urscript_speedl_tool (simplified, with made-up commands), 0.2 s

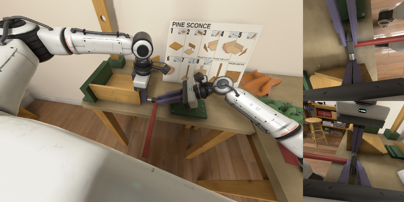R 43 395 316, -84 51 16, 18 0 98, 21. L -35 401 329, -3 100 1, -19 0 -98, 1. Base. Head 20 52. Camera 418, 0 79 62, 100 0 0

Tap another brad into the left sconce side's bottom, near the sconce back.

right: speedl(in_tool([0.000, 0.000, 0.000, 0.00, 0.00, 0.00]), a=5)
right: rq_move(255)
left: speedl(in_tool([0.000, 0.000, 0.000, 0.00, -0.02, 0.00]), a=5)
left: rq_move(188)
set_base([0.000, 0.000, 0.00])
set_head([0.00, 0.00])
